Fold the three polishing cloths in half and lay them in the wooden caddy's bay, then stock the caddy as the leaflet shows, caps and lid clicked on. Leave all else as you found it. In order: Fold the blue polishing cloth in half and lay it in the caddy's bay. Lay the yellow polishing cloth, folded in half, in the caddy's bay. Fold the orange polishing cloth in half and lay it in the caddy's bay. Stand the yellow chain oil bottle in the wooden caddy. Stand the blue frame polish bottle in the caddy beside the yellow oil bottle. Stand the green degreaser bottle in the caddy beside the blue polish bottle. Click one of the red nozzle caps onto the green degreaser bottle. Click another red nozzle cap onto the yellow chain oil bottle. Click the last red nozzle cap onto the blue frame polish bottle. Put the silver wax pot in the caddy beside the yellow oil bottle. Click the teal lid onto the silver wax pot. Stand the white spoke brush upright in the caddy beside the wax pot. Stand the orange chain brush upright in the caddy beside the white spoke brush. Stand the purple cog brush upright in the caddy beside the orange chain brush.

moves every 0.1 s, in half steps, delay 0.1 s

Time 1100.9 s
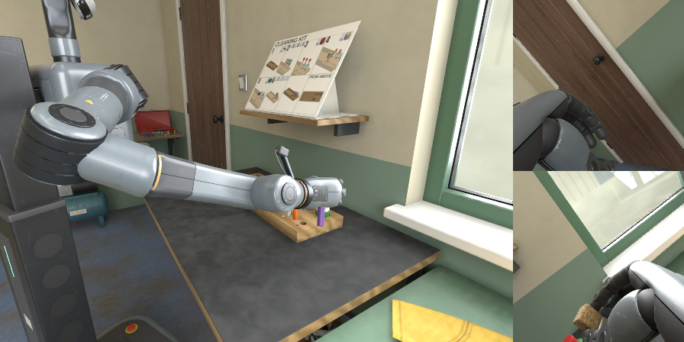C517 R541560416515531594599500485019t517528623i525563625m506563624r487542557e433516339 L375579555512586549479550416025t517474623i525433624m506433624r486433621e276546494

R478502528525480497500e525508507
R478502528525480497500e527512510
R478504526523480497500
R483510521517486497500
R488516516
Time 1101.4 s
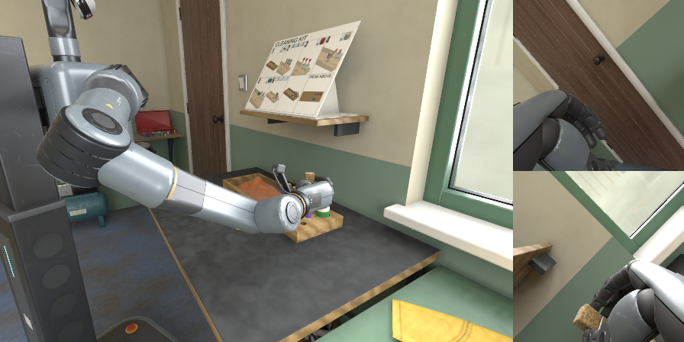C517 R534560423497508600600498503019t517528623i525563625m506563624r487542557e440518342 L375579556512586549479550416025t517474623i525433624m506433624r486433621e276545494

R491522512502498500500
R494522509
R497512505
R500504502
hold
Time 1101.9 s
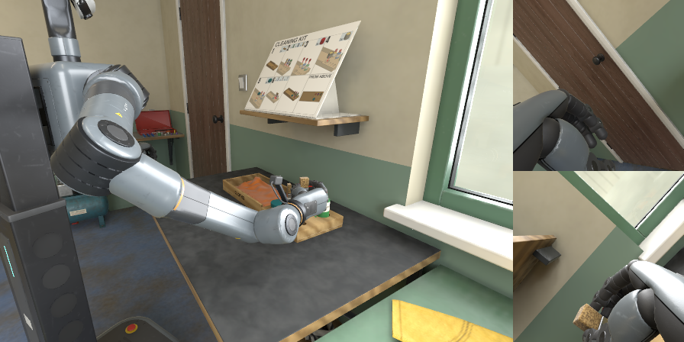C517 R532564427494504600600498506019t517528623i525563625m506563624r487542557e442522343 L375579555512586549479550416025t517474623i525433624m506433624r486433621e276545494

hold
R500504500
R500506502
R502506502
R500506500
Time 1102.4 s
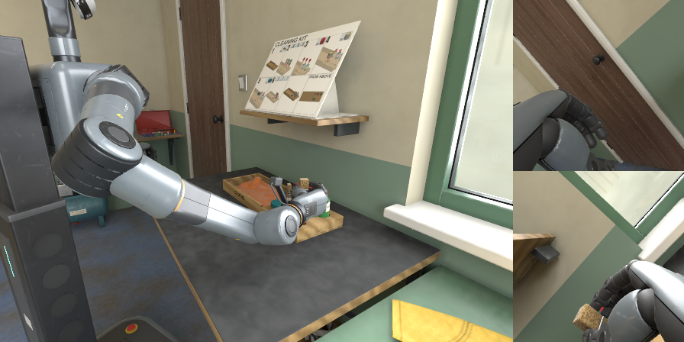C517 R532565427494504600600498506019t517528623i525563625m506563624r487542557e442522343 L375579555512586549479550416025t517474623i525433624m506433624r486433621e276545494

R500506500
R500506500
hold
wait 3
R500502500
R500504500
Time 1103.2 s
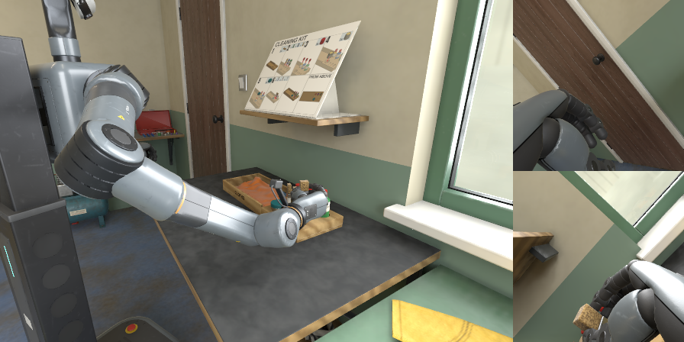C517 R532567427494504600600498506019t517528623i525563625m506563624r487542557e442523344 L375579555512586549479550416025t517474623i525433624m506433624r486433621e276545494

R500504500
R500504500
hold
R500502500
R500504500
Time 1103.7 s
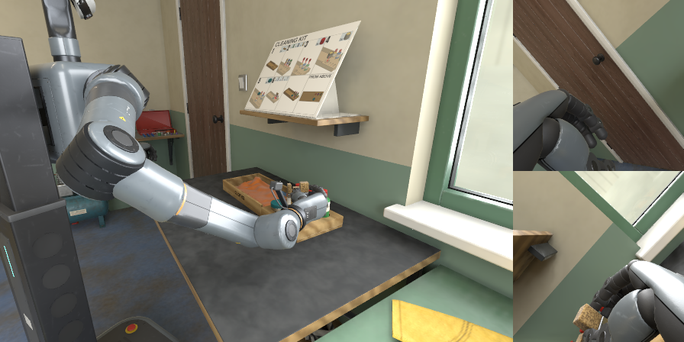C517 R532568427494504600600498506019t517528623i525563625m506563624r487542557e442523344 L375579555512586549479550416025t517474623i525433624m506433624r486433621e276545494

R500506500
R500506500
R500506500
R500508500
R500508502
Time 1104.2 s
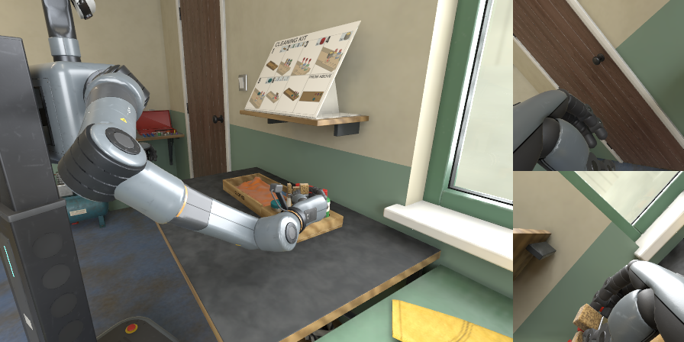C517 R532569427494504600600498506019t517528623i525563625m506563624r487542557e443524344 L375579555512586549479550416025t517474623i525433624m506433624r486433621e276545494

R500508502
R500508500
R498508498
R498508500
R500508500
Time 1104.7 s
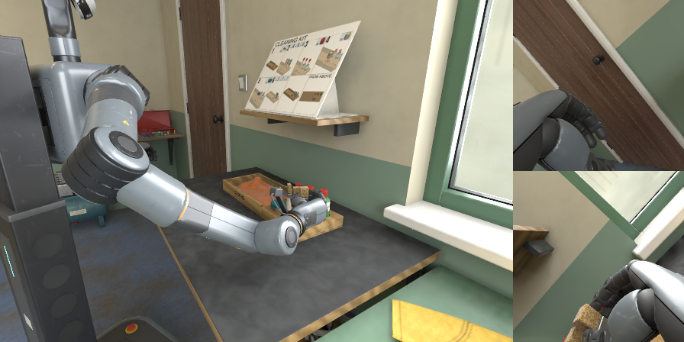C517 R532572427494504600600498506019t517528623i525563625m506563624r487542557e443526345 L375579556512586549479550416025t517474623i525433624m506433624r486433621e276545494

R500506500
R500506500
hold
R500502500t501519494i499488496m500491497r500501500
R500504500
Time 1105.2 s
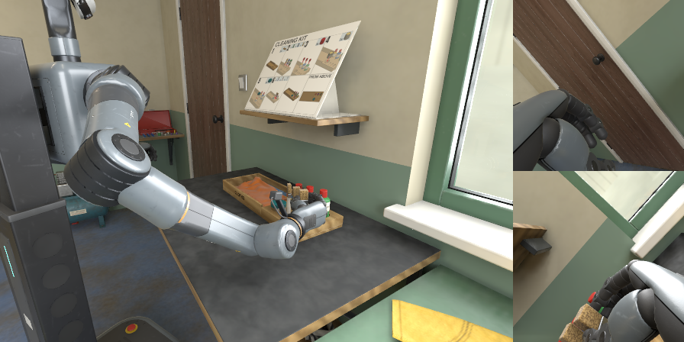C517 R532574427494504600600498506019t517528623i525563625m506563624r487542557e444527345 L375579555512586549479550416025t517474623i525433624m506433624r486433621e276545494

R500504500
R500504500
hold
R500500500
hold
hold
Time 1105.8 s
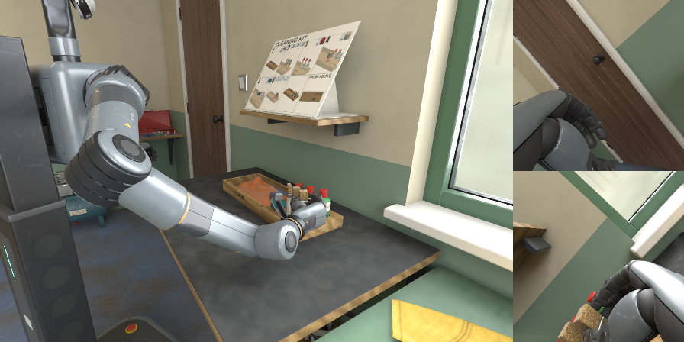C517 R532574427494504600600498506019t517528623i525563625m506563625r486543557e444527346 L375579555512586549479550416025t517474623i525433624m506433624r486433621e276545494

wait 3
Rt501513497i499492498m500494498
Rt500503500i500498500m500498500
Rt500499500i500501500m500501500
Rt500499500i500501500m500501500
Rt500499499i500502499m500502499
Rt500498500i500502500m500503500
Rt500493500i501508500m500508500r500499502
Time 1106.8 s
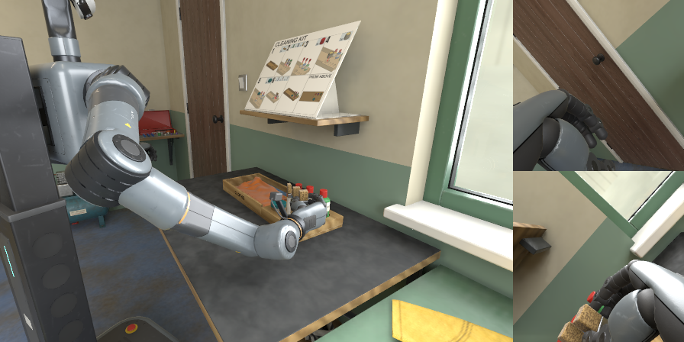C517 R532574427494504600600498506024t517525623i525565625m506566625r486543557e444527346 L375579555512586549479550416025t517474623i525433624m506433624r486433621e276545494

Rt500492500i501510500m500509500r500498506
Rt500495500r500497507
Rr500499506
Ri500501500r500500504
hold
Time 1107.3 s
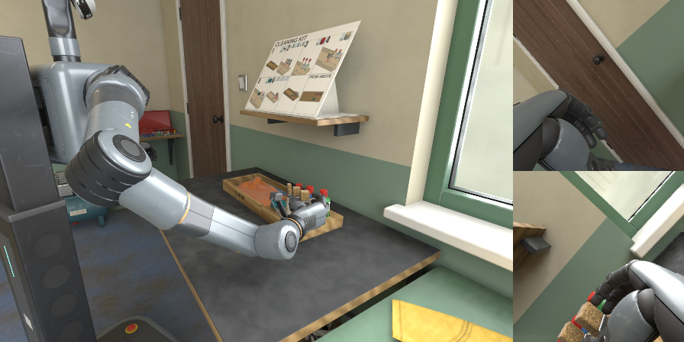C517 R532574427494504600600498506040t517518623i526575625m506575625r487540564e444527346 L375579555512586549479550416025t517474623i525433624m506433624r486433621e276545494

hold
Rr500500501
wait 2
R500498488
R501494478
R501494474
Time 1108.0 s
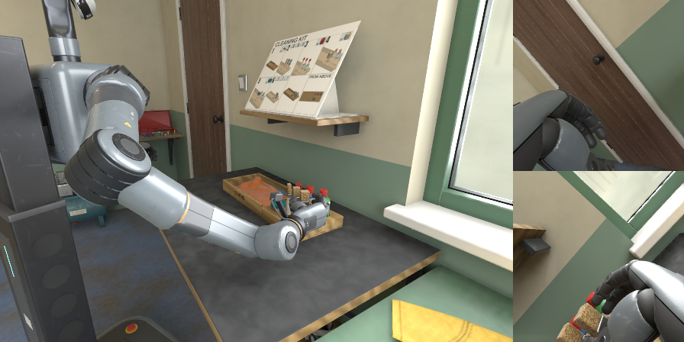C517 R532574425494504600600498506041t517518623i526576625m506575625r487541567e444526345 L375579556512586549479550416025t517474623i525433624m506433624r486433621e276545494

R501494474
R502494472
R501496474
R501498484
hold
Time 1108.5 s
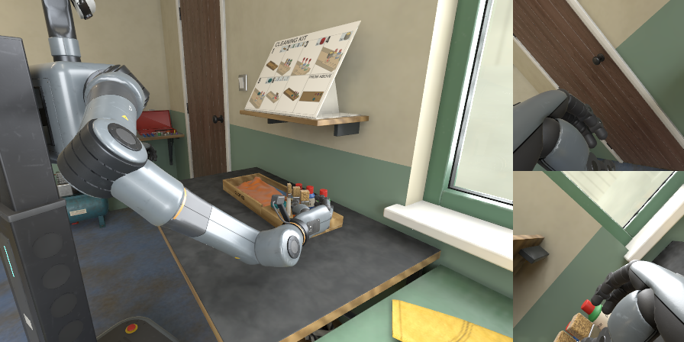C517 R532572418494504600600498506041t517518623i526576625m506575625r487541567e443523344 L375579555512586549479550416025t517474623i525433624m506433624r486433621e276545494

hold
hold
R502494488496504499500t500494500i501505500m500506500
R505490477490506500500t500489500i501511500m500512500
R506490473487506501500t500484500i501516500m500516500
R506490473487506501500t500482500i502517500m500517500
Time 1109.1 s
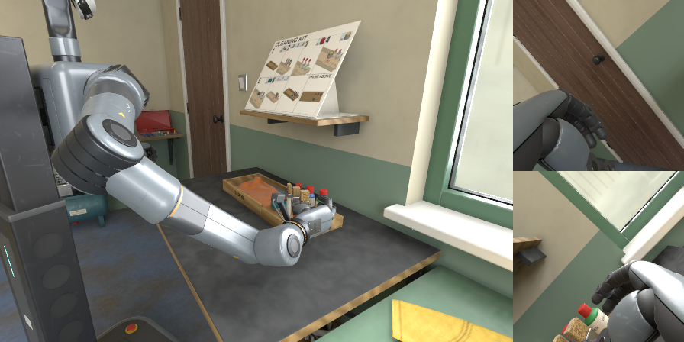C517 R533571415496508600600498504051t517513623i527581625m506581625r487541567e442520343 L375579556512586549479550416025t517474623i525433624m506433624r486433621e276545494

R506488473490506500500t500482500i501514501m500517500
R506488473490506500500t500485499i501511500m500515500e479488492
R506490473487506501500i501507499e473496492
R506490471487506501500i501505499e475496493
R506490473489506502500e481492494
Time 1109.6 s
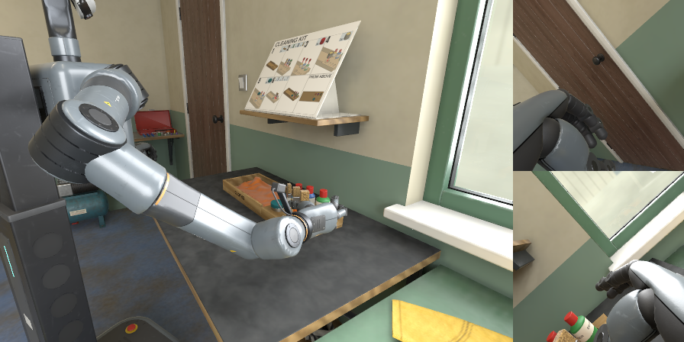C517 R535569408502519598600499498096t516488622i529603625m506606625r487541567e437516340 L375579556512586549479550416025t517474623i525433624m506433624r486433621e276545494

R508490473489508502500e477500495
R508488473488508500500e468512497
R506490473490506500500e472514498
R504494482494504501500e486508499
hold
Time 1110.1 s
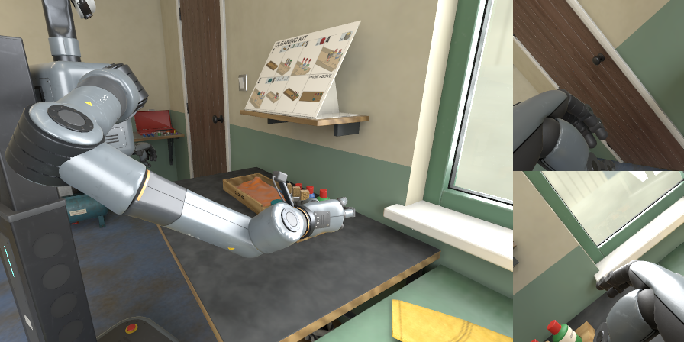C517 R537566400508530595600500492096t516487622i529604624m506607625r487541567e430517339 L375579555512586549479550416025t517474623i525433624m506433624r486433621e276545494

hold
hold
hold
Lt500503500i500496500m500496500r500496500
Lt500509500i501491500m500491500r499491500
Lt500514500i501486500m500486500r499487500
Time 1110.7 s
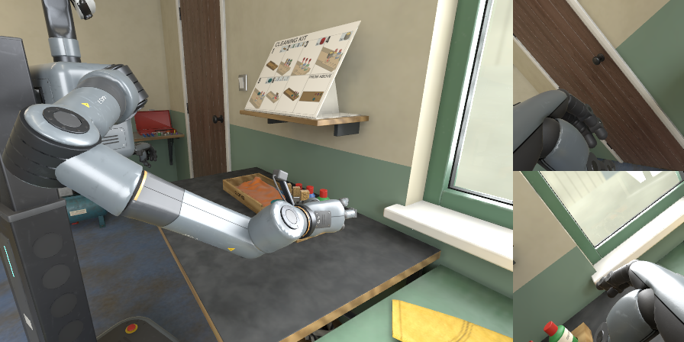C517 R537566399509531595600500491096t516487622i529604624m506607625r487541567e430517339 L375579555512586549479550416026t517475623i525432624m506432624r486432621e276546494

Lt500517500i502484500m500484500r499486500
Lt500518500i502483500m500483500r498483500
Lt500518500i502483500m500482500r498482500
Lt500518499i501487501m500482500r498481500
Lt500514498i501490500m500486500r499489500
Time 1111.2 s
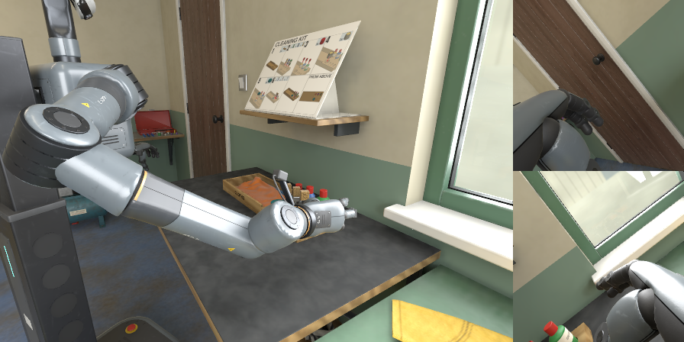C517 R537566399509531595600500491096t516487622i529604624m506607625r487541567e430517339 L375579555512586549479550416075t517499624i528407625m506407625r483408621e276546494

Li501493498r499493500
Lr500496500
hold
Li500498500
hold
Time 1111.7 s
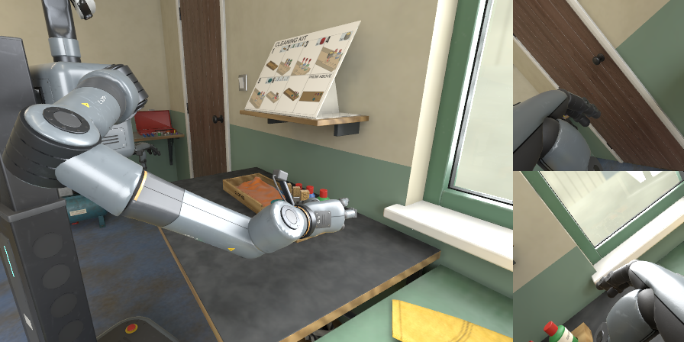C517 R537566399509531595600500491096t516487622i529604624m506607625r487541567e430517339 L375579555512586549479550416096t517513622i529394623m506393625r482393621e276546494

hold
hold
hold
hold
hold
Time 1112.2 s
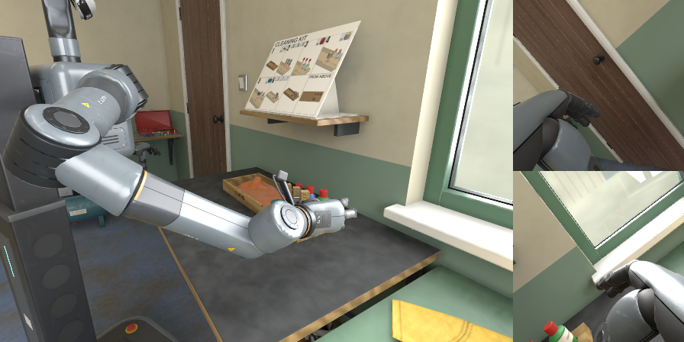C517 R537566399509531595600500491096t516487622i529604624m506607625r487541567e430517339 L375579555512586549479550416096t517513622i529394623m506393625r482393621e276546494

hold
hold
hold
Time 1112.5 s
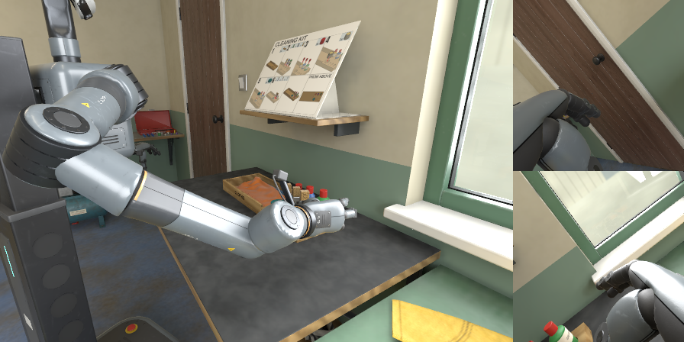C517 R537566399509531595600500491096t516487622i529604624m506607625r487541567e430517339 L375579555512586549479550416096t517513622i529394623m506393625r482393621e276546494

hold
hold
hold
hold
hold
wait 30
done
